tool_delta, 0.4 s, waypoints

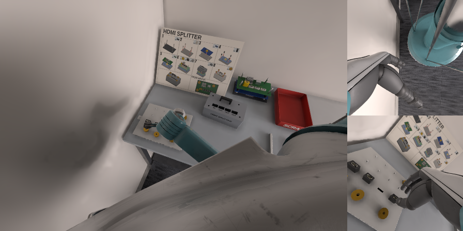R 13 556 301, 0 100 0, 33 0 94, 24, tips 15 27 124, 21 66 125, 4 66 125. L -208 836 -229, 31 70 -64, 28 -71 -65, 96, tips 15 12 123, 21 -106 124, 4 -106 125. Base. Head -26 57. Camera 1480, 0 84 54, 100 0 0

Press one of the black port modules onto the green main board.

R499500540500500500501t500500500i500500500m500500500 L500500500 B500500500 E501500
